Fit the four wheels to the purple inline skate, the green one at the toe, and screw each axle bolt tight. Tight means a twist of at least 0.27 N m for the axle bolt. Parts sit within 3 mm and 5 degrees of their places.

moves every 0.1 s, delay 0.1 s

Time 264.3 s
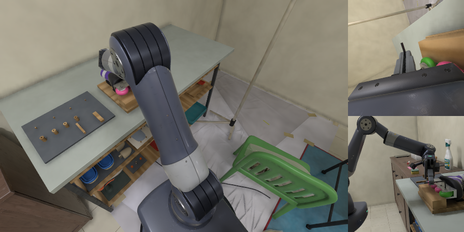C552 R485606407573548549463588469004e490541324

R501504501
hold
R500503502
R500503502
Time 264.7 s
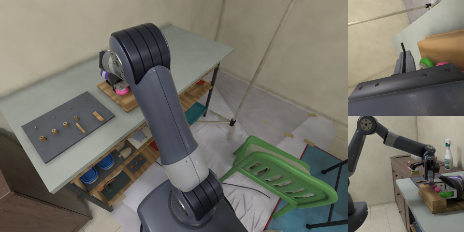C552 R485607407573548549463588469004e490541324

hold
hold
R498502500499506500500
R495502498499512500500
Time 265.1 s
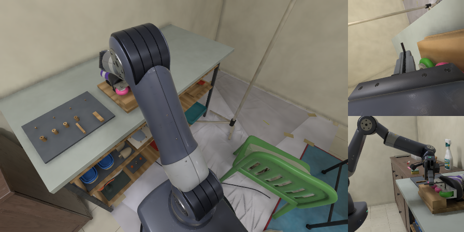C552 R485607407575548546462587470004e489542325

R494503497500515499500
R494503497500515500500
R493503497500514500500
R493503498500514500500
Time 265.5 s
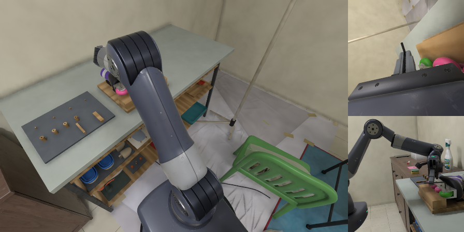C552 R482607405583548529457588478004e484548331

R492503498500515500500
R492503498500514501500
R493503499500512501500
R494503499500510500500
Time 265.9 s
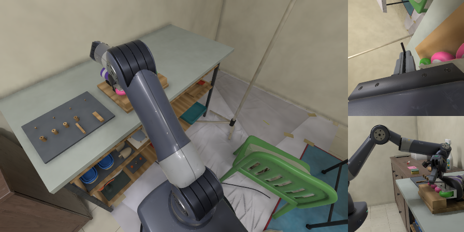C552 R479607404587548512454588487004e480556337

R495503500501507500500
R496503501501505501500
R497503501500503501500
hold
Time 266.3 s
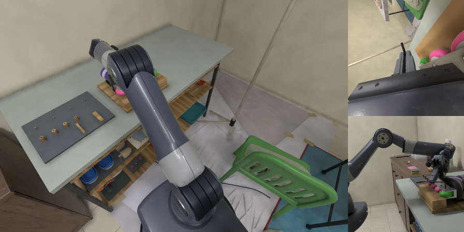C552 R478607403588547506453588490004e479559339

hold
R500502502500498500500
R501502503500496500500
R502502503500495500500
R502501503500496500500
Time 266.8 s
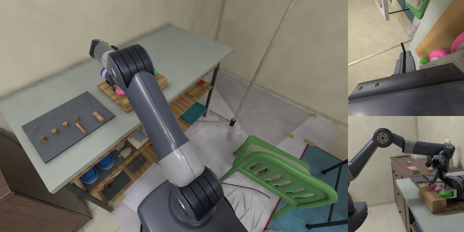C552 R479607403588547508454588489004e479557338

hold
R501499502
R500497502
R500495502
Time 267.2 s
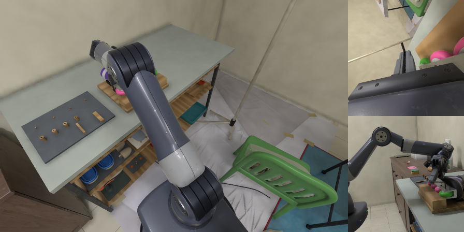C552 R479606404587547511454588487004e480556337

hold
hold
hold
R498492501501498503500
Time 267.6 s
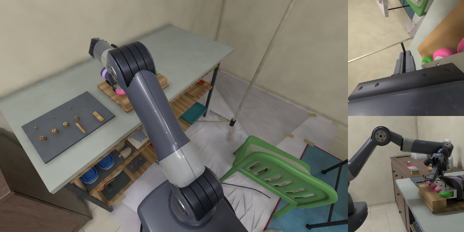C552 R479605404587547511454588488004e480556337

R495484498502497507500
R487488489504496512500
R478498482505495516500
R473504477505496518500
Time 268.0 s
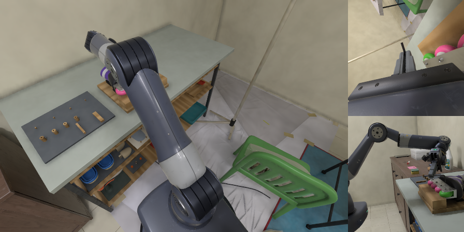C552 R475600400580557518444582489004e483547328

R473507477504497518500
R472508477504499519500
R472508476503500519500
R473508476503501519500
